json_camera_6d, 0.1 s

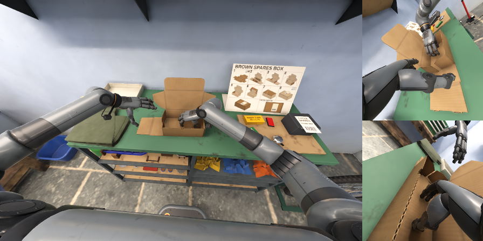R 46 27 747, 1 49 87, -98 -15 9, 61, tips 17 7 124, 27 84 125, 6 86 124, -16 86 121. L -228 -38 668, 5 47 88, -91 39 -15, 96, tips 89 -18 101, 33 -137 103, 6 -131 118, -21 -134 106. Base. Head 4 50. Camera 608, 0 -64 -76
{"right": {"position": [0.046, 0.027, 0.747], "rotation": [-0.177, 0.859, -0.481, -0.984, -0.150, 0.095], "gripper": 0.061, "thumb": [0.017, 0.007, 0.124], "index": [0.027, 0.084, 0.125], "middle": [0.006, 0.086, 0.124], "ring": [-0.016, 0.086, 0.121]}, "left": {"position": [-0.228, -0.038, 0.668], "rotation": [0.419, 0.793, -0.443, -0.907, 0.393, -0.153], "gripper": 0.096, "thumb": [0.089, -0.018, 0.101], "index": [0.033, -0.137, 0.103], "middle": [0.006, -0.131, 0.118], "ring": [-0.021, -0.134, 0.106]}, "base": [0.000, 0.000, 0.000], "head": [0.071, 0.874]}

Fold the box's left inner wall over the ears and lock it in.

{"right": {"position": [0.047, 0.038, 0.760], "rotation": [-0.174, 0.854, -0.490, -0.985, -0.142, 0.102], "gripper": 0.065, "thumb": [0.017, 0.008, 0.124], "index": [0.028, 0.093, 0.125], "middle": [0.006, 0.086, 0.124], "ring": [-0.016, 0.086, 0.121]}, "left": {"position": [-0.229, -0.039, 0.672], "rotation": [0.419, 0.791, -0.447, -0.906, 0.393, -0.155], "gripper": 0.072, "thumb": [0.024, 0.013, 0.123], "index": [0.030, -0.107, 0.123], "middle": [0.006, -0.044, 0.083], "ring": [-0.013, -0.040, 0.077]}, "base": [0.000, 0.000, 0.000], "head": [0.071, 0.874]}
